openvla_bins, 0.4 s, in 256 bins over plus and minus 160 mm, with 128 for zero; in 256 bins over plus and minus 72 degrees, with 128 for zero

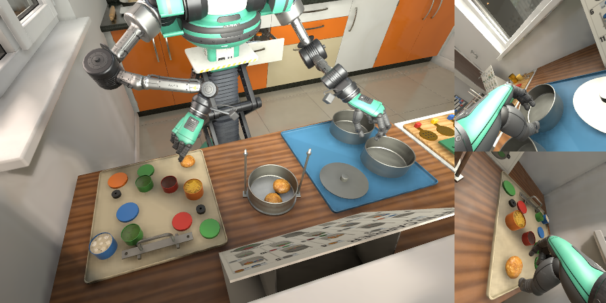R -139 2 802, -32 58 75, -35 66 -66, 33, tips 15 13 125, 16 80 126, 6 43 74, -10 40 66, -21 39 59. L 464 -55 782, 30 81 50, -73 -15 67, 30, tips 15 -24 124, 24 -69 125, 6 -70 125, -10 -40 66, -21 -39 59. Base. Camera 624, -5 -71 -70

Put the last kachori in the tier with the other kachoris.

128 128 128 128 129 129 89 128 128 128 128 128 128 128 128 128 128 128 128 128 128 128 128 128 128 128 128 128 81 128 128 128 128 128 128 128 128 128 128 128 128 128 128 128 128 128 128
